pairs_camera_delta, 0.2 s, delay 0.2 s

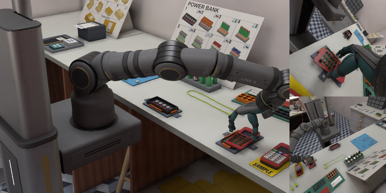R 295 108 1156, 0 90 44, -71 -31 63, 62, tips 12 2 105, 18 77 106, 4 77 105. Base. Camera 640, 0 -90 -44

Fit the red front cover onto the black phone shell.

position x=+0 y=+8 z=+4 rotation rx=-0.4 ry=-1.5 rz=-0.8 grip=+1 thumb thumb_x=+0 thumb_y=+0 thumb_z=+0 index index_x=+0 index_y=+0 index_z=+0 middle middle_x=+0 middle_y=+0 middle_z=+0 | base forward=+0 left=+0 turn_left=+0.0
